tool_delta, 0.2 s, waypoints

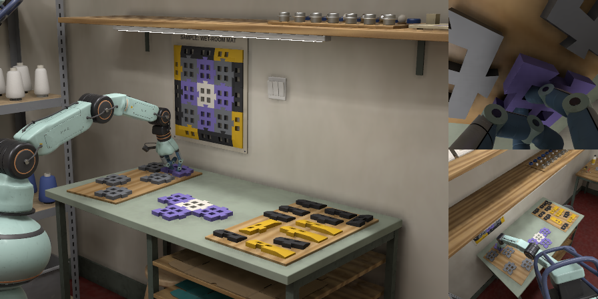R -216 717 2673, 19 95 25, 58 -31 76, 22, tips 0 28 102, 9 6 145, -17 6 149. Base. Camera 749, 0 23 97, 100 0 0

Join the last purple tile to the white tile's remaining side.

R493502482500500500484t500499499i491500495m507499498 B500500500
